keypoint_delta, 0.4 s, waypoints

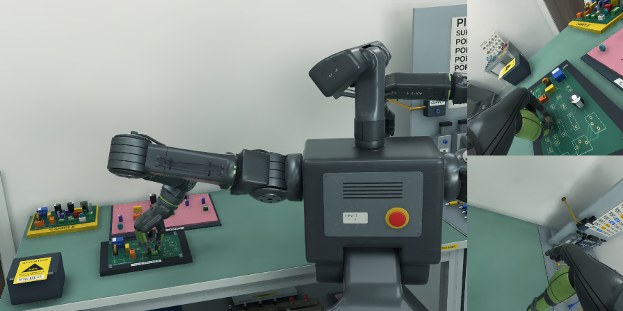R 374 506 1625, 0 100 0, 40 0 92, 96, tips 15 -12 123, 21 106 124, 4 106 125, -13 107 122, -28 104 102. L -271 708 1444, 2 100 -1, 97 -2 25, 1, tips 15 -35 125, 16 -58 126, 6 -44 69, -10 -41 61, -22 -40 56. Base. Camera 1559, -2 30 95, 100 7 0

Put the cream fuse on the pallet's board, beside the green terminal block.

R500500500 L500500500504501501496501499t500504500i500497500m500500501r500500500l500500500 B500500500
